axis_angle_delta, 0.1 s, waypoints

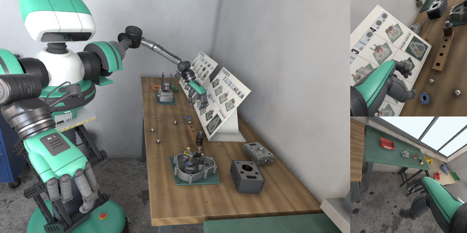R 578 -299 223, -1 1 -100, 100 8 -1, 58, tips 15 10 125, 24 83 125, 6 84 126, -10 40 66, -22 39 59. L 370 553 94, 0 0 -100, -99 -11 0, 41, tips 15 -18 124, 24 -75 125, 6 -74 125, -10 -40 66, -21 -39 59. Base. Camera 911 -485 574, -49 76 -43, 81 58 10

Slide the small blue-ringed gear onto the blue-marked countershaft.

right position: -0.1 0.0 0.1; rotation: -0.05 -0.36 -0.93 0.3; gripper: 5.8; thumb: 0.0 0.0 0.0; index: 0.0 0.0 0.0; middle: 0.0 0.0 0.0; ring: 0.0 0.0 0.0; little: 0.0 0.0 0.0
left position: -4.5 0.0 -4.3; rotation: -0.65 0.23 -0.72 1.0; gripper: 4.1; thumb: 0.0 0.0 0.0; index: 0.0 0.0 0.0; middle: 0.0 0.0 0.0; ring: 0.0 0.0 0.0; little: -0.1 0.0 0.0
base: 0.0 0.0 0.0
